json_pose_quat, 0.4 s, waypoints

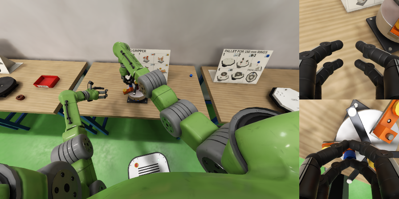R 668 29 181, 0 0 -100, 25 -97 0, 0, tips 18 -6 147, 18 7 147, -18 6 146, -18 -5 146. L 640 230 142, 61 -46 -64, -60 -80 0, 19, tips 18 18 147, 18 -18 147, -18 -18 147, -18 18 146. Base. Camera 101 -13 743, 55 -12 -83, -21 -98 0
{"right": {"position": [0.668, 0.029, 0.181], "rotation": [0.001, -0.992, -0.127, -0.002], "gripper": 0.000, "thumb": [0.018, -0.006, 0.147], "index": [0.018, 0.007, 0.147], "middle": [-0.018, 0.006, 0.146], "ring": [-0.018, -0.005, 0.146]}, "left": {"position": [0.640, 0.230, 0.142], "rotation": [0.135, 0.858, -0.288, 0.402], "gripper": 0.019, "thumb": [0.018, 0.018, 0.147], "index": [0.018, -0.018, 0.147], "middle": [-0.018, -0.018, 0.147], "ring": [-0.018, 0.018, 0.146]}, "base": [0.000, 0.000, 0.000]}

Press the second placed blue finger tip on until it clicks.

{"right": {"position": [0.652, 0.024, 0.177], "rotation": [0.000, -0.992, -0.127, 0.000], "thumb": [0.018, -0.005, 0.147], "index": [0.018, 0.006, 0.147], "middle": [-0.018, 0.007, 0.147], "ring": [-0.018, -0.006, 0.146]}, "left": {"position": [0.642, 0.230, 0.141], "rotation": [0.135, 0.859, -0.288, 0.402], "gripper": 0.020, "middle": [-0.018, -0.018, 0.146]}}
